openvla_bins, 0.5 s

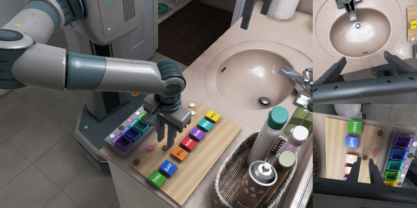R 29 113 802, 1 67 74, -78 -46 42, 26. L 357 -312 933, 0 67 74, -70 53 -48, 128. Camera 726, 0 -67 -74

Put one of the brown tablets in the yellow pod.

129 128 130 128 128 128 52 128 128 128 128 128 128 255
